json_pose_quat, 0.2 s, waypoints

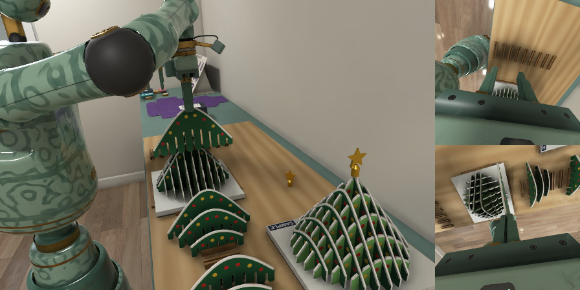R 440 -159 296, 0 -1 -100, 0 -100 1, 2. L 380 280 277, 0 0 -100, 100 0 0, 40. Base. Camera 348 -852 472, 20 90 -38, 97 -25 -8
{"right": {"position": [0.440, -0.159, 0.296], "rotation": [0.004, 1.000, 0.001, 0.000], "gripper": 0.002}, "left": {"position": [0.380, 0.280, 0.277], "rotation": [0.001, 0.706, 0.709, 0.001], "gripper": 0.040}, "base": [0.000, 0.000, 0.000]}

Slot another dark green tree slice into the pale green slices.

{"right": {"position": [0.440, -0.099, 0.292], "rotation": [-0.001, 1.000, 0.001, -0.003], "gripper": 0.000}, "left": {"rotation": [0.003, 0.706, 0.708, 0.001]}}
